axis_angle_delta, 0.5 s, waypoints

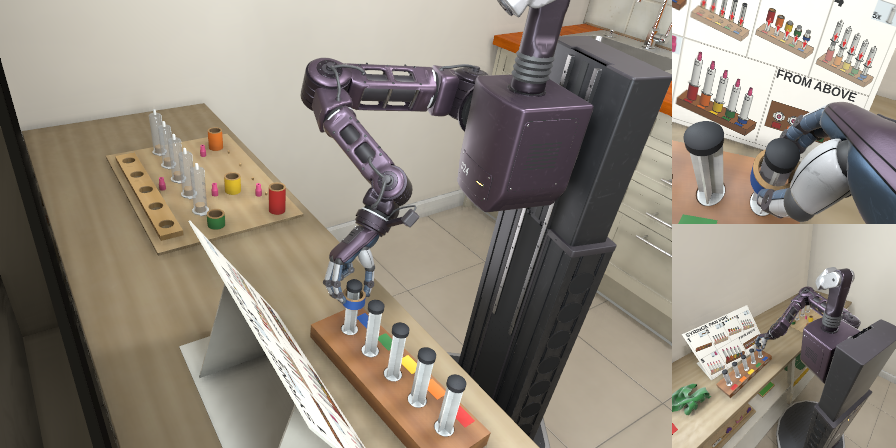R 404 144 116, -4 43 -90, 100 8 -1, 34, tips 12 17 104, 20 63 105, 5 63 105, -9 36 47, -18 35 43. Base. Camera 678 835 765, -26 -78 -56, -96 28 6

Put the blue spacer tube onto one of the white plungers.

position: 0.0 0.0 -5.8; gripper: 1.9; thumb: 0.1 1.7 -0.4; index: -0.1 -1.0 -0.2; middle: 0.0 -0.9 -0.2; ring: 0.0 0.0 0.0; little: 0.0 0.0 0.0
base: 0.0 0.0 0.0
